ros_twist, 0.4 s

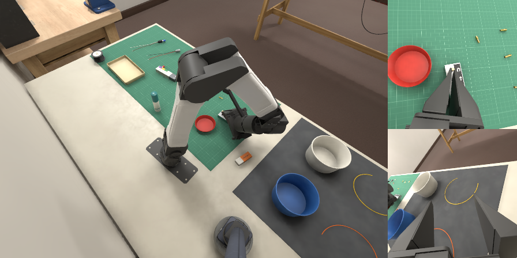R 302 -360 940, 75 55 -37, 44 -83 -35, 75. L 321 268 862, 22 61 -76, 94 -34 -1, 5. Camera -107 47 1453, 41 37 -83, 66 -75 0

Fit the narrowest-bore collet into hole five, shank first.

right_twist: {linear: {x: 0.000, y: 0.000, z: 0.000}, angular: {x: 0.00, y: 0.00, z: 0.00}}
right_gripper: {position: 0.075}
left_twist: {linear: {x: 0.003, y: -0.007, z: 0.001}, angular: {x: -0.05, y: -0.01, z: 0.01}}
left_gripper: {position: 0.000}
